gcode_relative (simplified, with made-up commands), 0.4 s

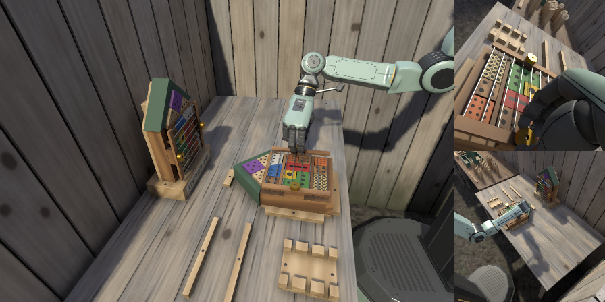R 586 23 110, -1 0 -100, 44 90 -1, 19, tips 19 35 148, 31 74 150, 8 74 149, -14 49 78. Base. Camera 698 751 637, 15 -79 -59, -99 -11 -10

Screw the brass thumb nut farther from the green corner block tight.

G91 G1 X0.1 Y0.0 Z-0.1 A-0.4 B-0.5 C-28.1 S3.5
M100 (thumb) 0.9 3.4 -2.1
M100 (index) -0.8 -3.2 -1.0
M100 (middle) -0.3 -3.1 -1.5
M100 (ring) 0.0 0.1 -3.6
